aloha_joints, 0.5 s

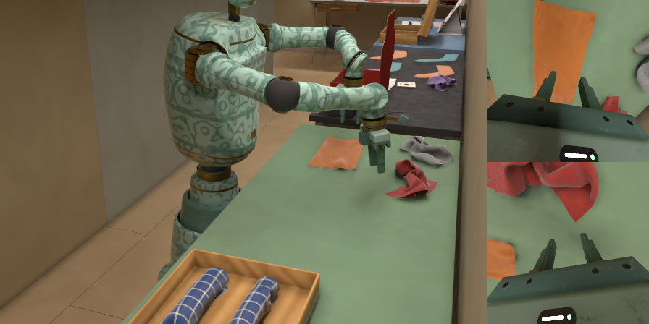R joints 94 29 -95 79 -123 87 -5, 598 -155 886, 14 7 -99, 51 -86 2, 47. L joints 99 39 -96 109 118 -101 11, 462 152 921, 0 0 -100, 100 -3 0, 44. Torso joints 288. Base. Camera 751 -1709 1512, -32 87 -38, 94 35 0
[1.724, 0.672, -1.680, 1.911, 2.067, -1.762, 0.190, 0.40, 1.632, 0.512, -1.652, 1.377, -2.148, 1.523, -0.095, 0.43, 0.288, 0.000, 0.000, 0.000]

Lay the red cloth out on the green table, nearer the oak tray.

[1.724, 0.672, -1.680, 1.910, 2.067, -1.762, 0.190, 0.40, 1.555, 0.392, -1.612, 1.104, -2.209, 1.436, 0.123, 0.43, 0.288, 0.000, 0.000, 0.000]
